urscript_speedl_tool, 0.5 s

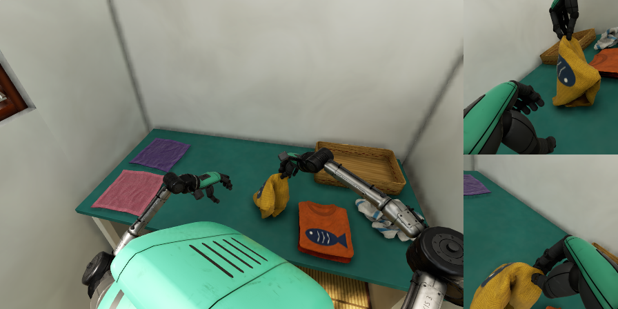R 172 622 643, -28 96 8, -1 -9 100, 0, tips 17 41 123, 22 57 127, 5 55 127, -13 47 122, -27 49 110. L -60 686 614, 38 92 7, -65 32 -69, 54, tips 15 -13 124, 21 -81 125, 4 -81 125, -13 -82 122, -28 -85 110. Base. Camera 1651, -2 62 78, 100 4 0

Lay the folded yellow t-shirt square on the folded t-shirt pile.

speedl(in_tool([0.000, 0.000, 0.000, 0.00, 0.00, 0.00]), a=5) # right
rq_move(255) # right
set_thumb([0.000, 0.000, 0.000]) # right
set_index([0.000, 0.000, 0.000]) # right
set_middle([0.000, 0.000, 0.000]) # right
set_ring([0.000, 0.000, 0.000]) # right
set_little([0.000, 0.000, 0.000]) # right
speedl(in_tool([0.042, -0.008, 0.002, 0.09, 0.12, -0.51]), a=5) # left
rq_move(0) # left
set_thumb([0.002, 0.038, -0.001]) # left
set_index([0.000, -0.037, -0.001]) # left
set_middle([0.000, -0.039, 0.001]) # left
set_ring([0.000, -0.036, 0.001]) # left
set_little([-0.001, -0.030, -0.014]) # left
set_base([0.000, 0.000, 0.000])
